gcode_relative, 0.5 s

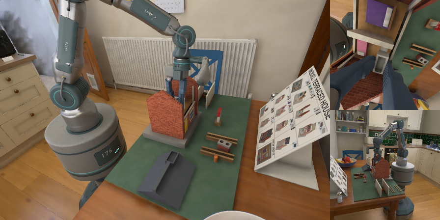R 441 229 951, 3 -24 -97, 99 16 -1, 25. Base. Camera 774 -278 1341, -52 63 -57, 81 58 -9

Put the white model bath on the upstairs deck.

G91 G1 X0.8 Y-0.4 Z-33.8 A0.0 B0.0 C0.0 S16.8
